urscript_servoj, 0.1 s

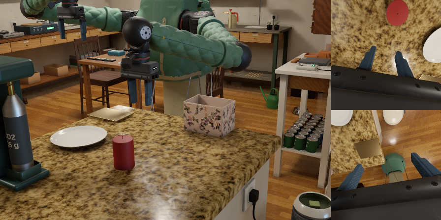R joints 103 27 -82 99 -77 102 -106, 741 4 333, 0 0 -100, 0 -100 0, 110. L joints 79 45 -58 67 73 -108 17, 950 503 192, 0 0 -100, 0 -100 0, 45. Torso joints 692. Camera 1833 1196 533, -78 -54 -32, -56 83 -3
servoj([1.7978, 0.4722, -1.4304, 1.7217, -1.3382, 1.7744, -1.8552]) # right
rq_move(0) # right
servoj([1.3785, 0.7929, -1.0175, 1.1766, 1.2669, -1.8863, 0.2951]) # left
rq_move(152) # left
set_torso([0.692])

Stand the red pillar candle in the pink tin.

servoj([1.7975, 0.4736, -1.4304, 1.7234, -1.3390, 1.7744, -1.8541]) # right
servoj([1.3784, 0.7893, -1.0182, 1.1712, 1.2653, -1.8859, 0.2931]) # left
rq_move(129) # left
